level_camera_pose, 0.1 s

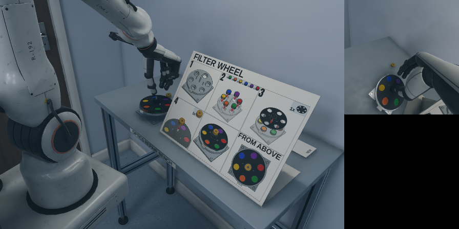R -48 443 915, 0 100 0, 60 1 80, 38, tips 21 37 176, 34 97 178, 9 96 178, -14 58 87, -31 56 78. Base. Camera 1408, 0 53 85, 100 0 0
R488611479500600500560501580038t500500500i500500500m500500500r500500500l500500500 B500500500

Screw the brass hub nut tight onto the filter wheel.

R491610486500600500549501587038t500499500r500499506l501498504
